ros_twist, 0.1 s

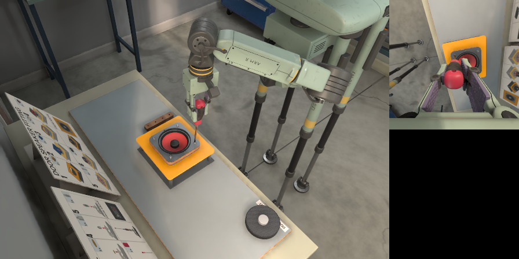R 641 50 243, 4 1 -100, 98 -19 4, 28. Base. Camera 1057 568 921, -40 -52 -75, -79 61 0

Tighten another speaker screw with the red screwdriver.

twist: {linear: {x: 0.001, y: 0.003, z: -0.007}, angular: {x: 0.10, y: -0.10, z: -1.96}}
gripper: {position: 0.019}
cmd_vel: {linear: {x: 0.000, y: 0.000}, angular: {z: 0.00}}
